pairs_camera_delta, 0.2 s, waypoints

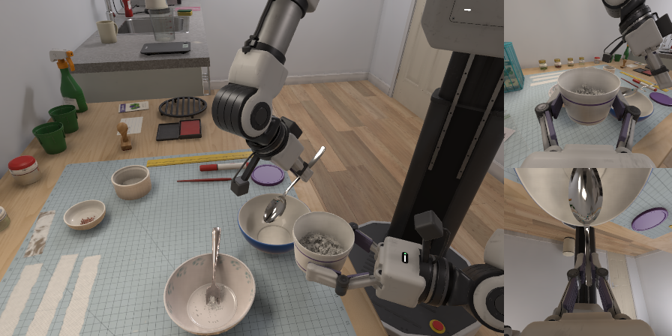R 97 7 629, 51 40 76, -63 -44 65, 9. L 97 116 469, -93 -20 30, 36 -53 77, 76. Camera 514, -1 -82 -57

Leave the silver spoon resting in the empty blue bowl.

R: position x=+0 y=+27 z=+19 rotation rx=-0.1 ry=+0.0 rz=+0.1 grip=-8 | L: position x=+0 y=+0 z=+0 rotation rx=+0.0 ry=+0.0 rz=+0.1 grip=-11
